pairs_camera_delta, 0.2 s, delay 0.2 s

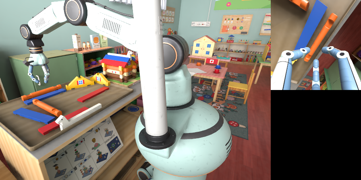R -516 -58 855, -1 92 39, -82 -23 52, 39, tips 0 -27 146, 24 14 147, -24 14 147. Base. Camera 1197, 1 -92 -40

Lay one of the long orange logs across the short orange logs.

position x=-15 y=+34 z=+3 rotation rx=+0.0 ry=-0.2 rz=+0.3 grip=-1 thumb thumb_x=+0 thumb_y=-1 thumb_z=+0 index index_x=+0 index_y=+0 index_z=+0 middle middle_x=+0 middle_y=+0 middle_z=+0 | base forward=+0 left=+0 turn_left=+0.0
